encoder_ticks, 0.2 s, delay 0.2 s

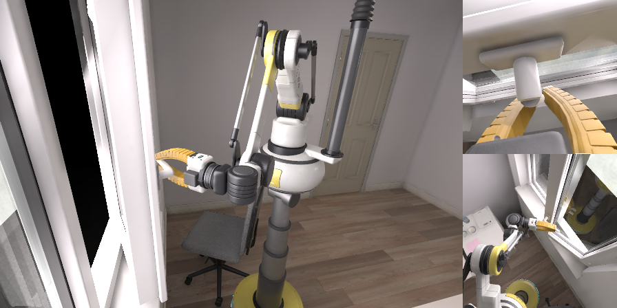R joints -26 57 150 -89 95 0, 652 12 1418, 36 -93 -1, 0 -1 100, 12. Torso joints 521. Camera 895 590 1685, -62 -70 -37, -76 65 4
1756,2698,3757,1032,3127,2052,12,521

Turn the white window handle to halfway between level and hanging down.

1757,2654,3734,1171,3116,2137,2,521
